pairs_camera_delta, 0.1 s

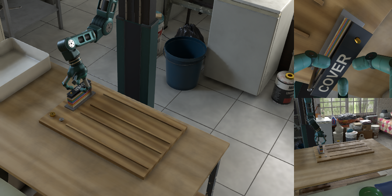R -350 -49 1969, -15 70 69, -83 -47 29, 39, tips 0 -31 136, 22 13 136, -22 13 136. Base. Camera 1326, 3 -77 -64

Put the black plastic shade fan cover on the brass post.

position x=+0 y=+4 z=+3 rotation rx=-0.1 ry=+0.3 rz=+0.3 grip=+3 thumb thumb_x=+0 thumb_y=+0 thumb_z=+1 index index_x=+4 index_y=+2 index_z=+2 middle middle_x=-4 middle_y=+2 middle_z=+2 | base forward=+0 left=+0 turn_left=+0.0
